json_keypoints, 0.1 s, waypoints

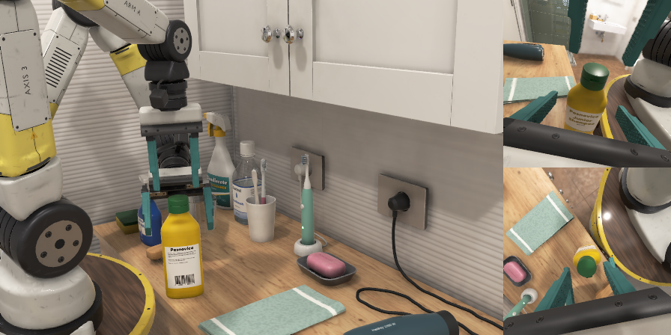R 350 -66 237, 0 0 -100, -92 39 0, 61. L 358 -45 141, -35 -81 -47, -92 39 0, 110. Camera -61 -1029 549, 50 83 -27, 85 -52 -4
{"right": {"points": [349.5, -65.7, 356.8, 387.4, -81.8, 236.9, 312.2, -50.4, 236.6]}, "left": {"points": [399.9, 52.4, 197.2, 298.6, -20.0, 141.2, 418.3, -70.7, 141.3]}}

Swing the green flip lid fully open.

{"right": {"points": [349.6, -66.8, 346.1, 387.6, -83.3, 226.3, 312.7, -51.2, 225.9]}, "left": {"points": [386.7, 20.9, 177.5, 285.3, -50.8, 121.0, 404.8, -102.0, 121.2]}}
